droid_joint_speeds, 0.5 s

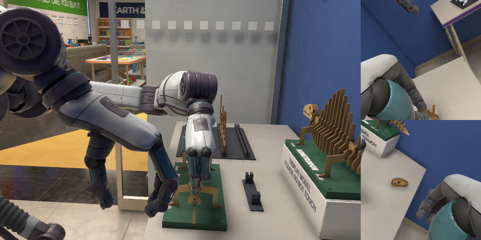R joints 121 87 -60 112 83 -79 24, 652 -519 248, 0 -1 -100, 100 0 0, 50, tips 22 23 153, 30 93 155, 6 94 154. L joints 118 8 -70 82 86 -66 -9, 749 -275 144, 1 -8 -100, -19 98 -8, 0, tips 21 -46 153, 25 -68 155, 9 -56 79. Torso joints 283. Base. Camera 754 -917 489, -6 96 -28, 100 7 1

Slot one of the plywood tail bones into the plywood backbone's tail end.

[0.00, 0.00, 0.00, 0.00, 0.00, 0.00, 0.00, 0.58, 0.000, 0.000, 0.000, 0.000, 0.000, 0.000, 0.000, 0.000, 0.000, -0.01, 0.00, 0.00, 0.00, -0.01, 0.01, 0.00, 1.00, 0.002, -0.003, 0.000, 0.000, 0.000, 0.000, 0.000, 0.000, 0.000, 0.000, 0.000, 0.000, 0.000]
